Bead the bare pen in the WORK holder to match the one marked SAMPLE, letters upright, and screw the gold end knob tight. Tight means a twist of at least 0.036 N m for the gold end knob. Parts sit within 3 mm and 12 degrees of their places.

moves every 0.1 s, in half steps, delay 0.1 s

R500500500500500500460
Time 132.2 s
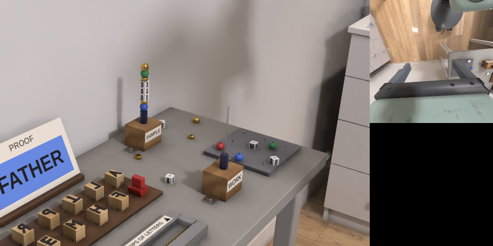C524 R611576553500600500445500416110e636498468

R491506496499502498460
R478516490496506498460
R457530481493512495460
R439542473489518493471
R427550468486522492500
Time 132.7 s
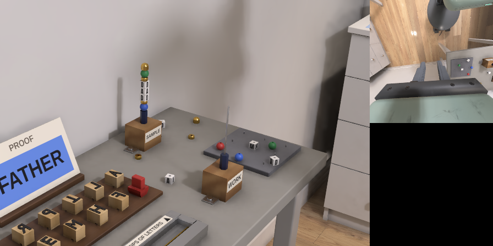C524 R605581550503600496440499420029e635498471

R422554464486522492500
R418556461486522492500
R418556461486524492500
R419556463486524492500
R419556463486522492500
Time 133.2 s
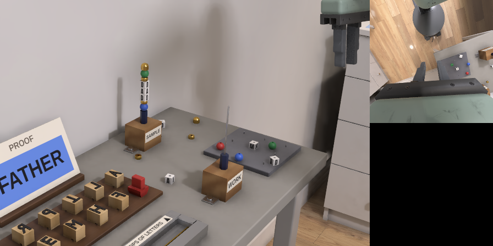C524 R583597540509598482423495436029e627499484

R417556462486522492500
R417554462486524492500
R417554462486524492500
R417556464486524492500
R417556464486522492500
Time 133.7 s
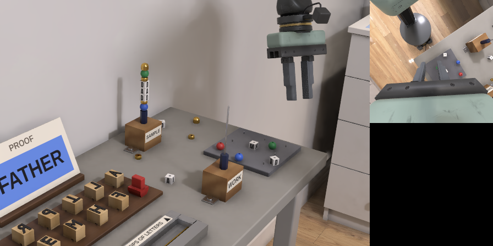C524 R560612529512593466411496455029e613506501

R417554462486522492500
R419552463486522492500
R424550467486522492500
R439540473490518494500
R457528481494512497500
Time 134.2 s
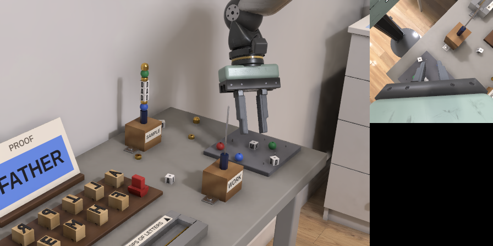C524 R538626520512587452403500475029e595519514

R476514491497508499500e487516514
hold
R500500500
hold
hold
R501508502
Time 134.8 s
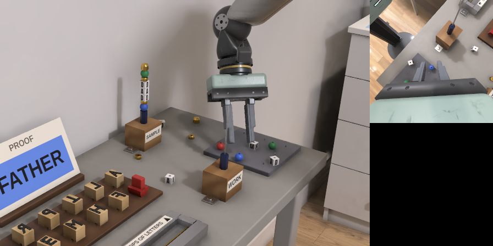C524 R533629518511586450402500479029e591523516

R501520502
R502528503
R501530502
R499528503
R498524501
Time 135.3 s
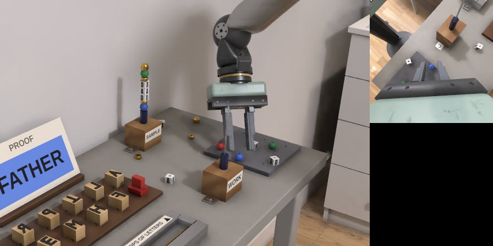C524 R534635518511586450402500479029e589525518

R500516500
hold
hold
R500500500500500500497
hold
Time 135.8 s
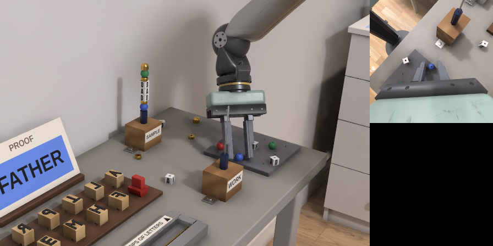C524 R534638518511586450402500479029e588527520

R500500500500500500497
R500500500500500500497
R500500500500500500497
R500500500500500500497
R500500500500500500497
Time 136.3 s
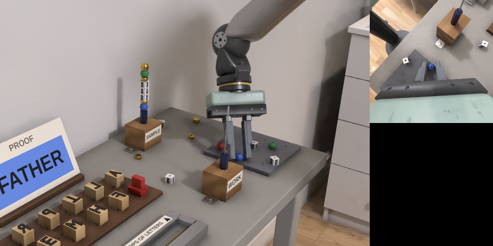C524 R534638518511586450402500479021e588527520

R500500500500500500497
R500500500500500500497
R500500500500500500497
hold
R500500500500500500497
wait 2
R500486500
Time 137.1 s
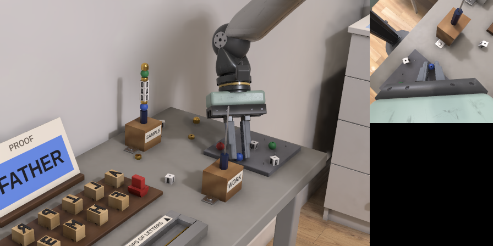C524 R534638518511586450402500479016e588527520

R500470500
R497456495
R493444488
R489430476
R486420467
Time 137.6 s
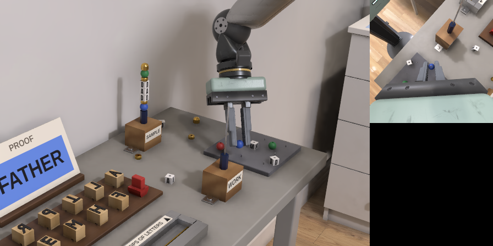C524 R533629517511586450402500479016e591522516

R484416463
R484416463
R483418461
R481422458
R479436455
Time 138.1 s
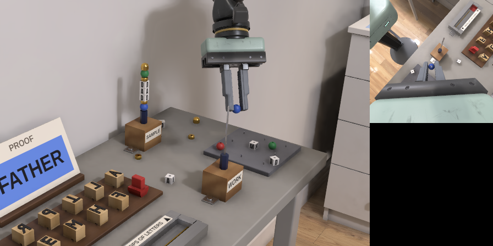C524 R529606507510586450402500480016e596514505

R478454453
R481478458
R485496469
R491502484
hold
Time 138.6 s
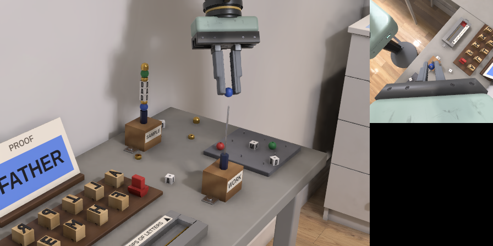C524 R523596496511586450402500479016e597511499

hold
R502502492499500498500
R506504483500500496500
R505508484
R503510489501500497500
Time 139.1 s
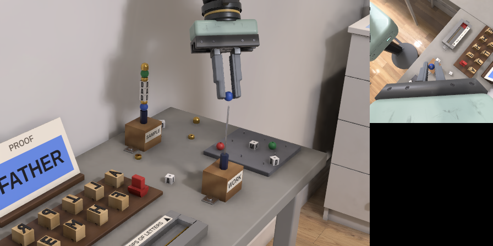C524 R524597493512586450402502479016e596511499

R502512495
R501516497
R500524500
R498532501
R500540500
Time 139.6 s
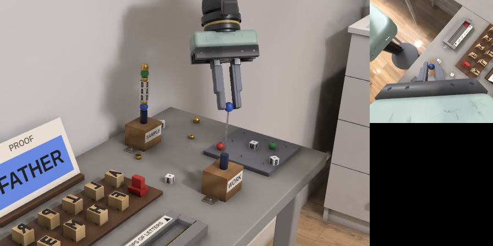C524 R524602492513586450402503480016e595512499

R500548500
R500552500
R500552500e484518521
R500546500
R500542500
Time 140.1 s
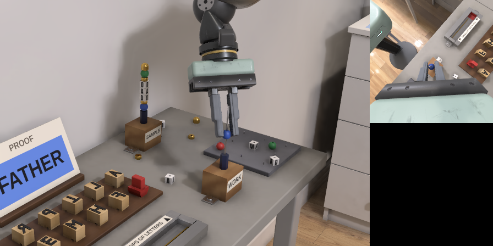C524 R524615492513585450402503479016e591516503

R500532500
R500522500
R500510500
R500504500500500500513
R501500502
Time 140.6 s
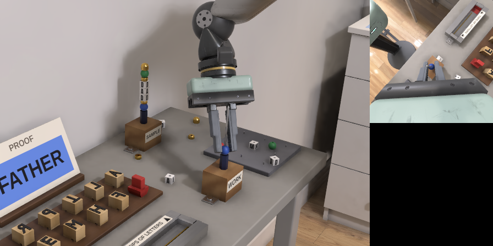C524 R524622492513586450402503479016e588518505

hold
hold
hold
hold
R497496515500500500497
R494492533
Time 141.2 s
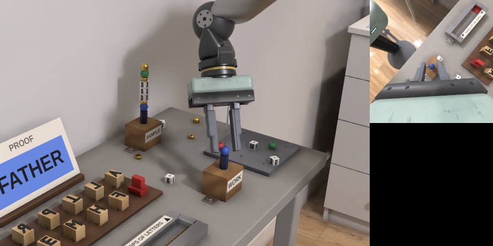C524 R524622492513586450402503479029e588518505

R488492555500504500500
R481496573500510500500
R478506586501518502500
R476518592501524502500
R475524590499528503500
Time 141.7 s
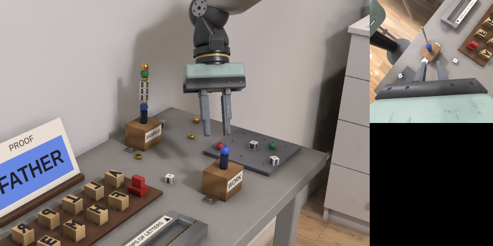C524 R520621509509586449401503487026e587522511

R475528590499532503500
R475528590501532502500
R475528590501532502500
R477526585501528502500
R481524575501526502500
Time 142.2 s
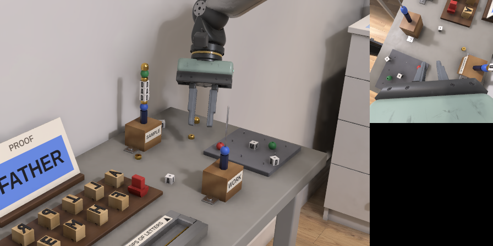C524 R513628533493586449401501516026e584532523

R485518555501520502500
R490512535501512502500
R494504517
R498502505500502500500
hold
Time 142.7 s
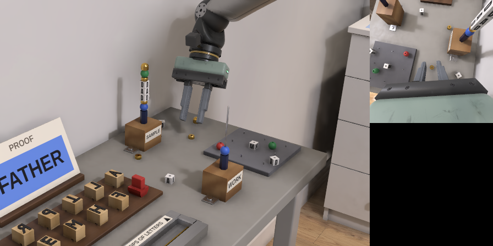C524 R509632547484586451405500531026e583539528

hold
R501512497
R501524497
R500530500
R500528500
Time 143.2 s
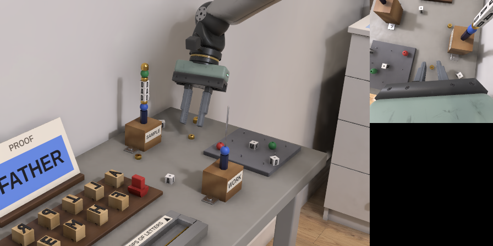C524 R510635547484586451405500531026e582540529

R502526499
R502522499
R500512500
hold
hold
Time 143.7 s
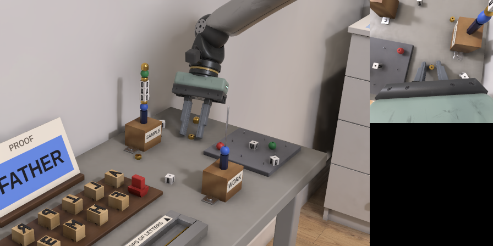C524 R510641547484586451405500531026e581543530

R500500500500500500497
hold
R500500500500500500497
hold
R500500500500500500497
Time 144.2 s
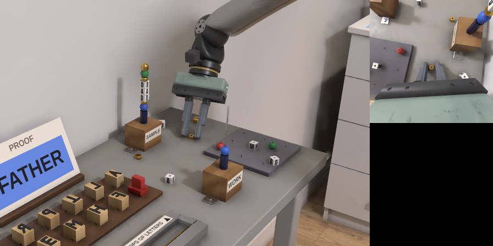C524 R510641547484586451405500531020e581543530

hold
R500500500500500500497
hold
R500500500500500500497
hold
R500500500500500500497
